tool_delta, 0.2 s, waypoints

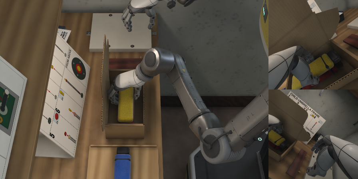R 13 1066 1175, 0 100 0, -100 0 0, 58, tips 13 14 134, 25 88 135, 6 88 135, -11 89 131. L -40 1193 948, 0 100 0, 100 0 0, 49, tips 13 -18 134, 25 -83 136, 6 -84 135, -11 -84 132. Base. Camera 1993, -1 77 63, 100 1 0

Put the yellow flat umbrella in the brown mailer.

R500500500500500500501t500500500i500500500m500500500 L500500517500500500485t499479496i499513498m500506499r500503499 B500500500
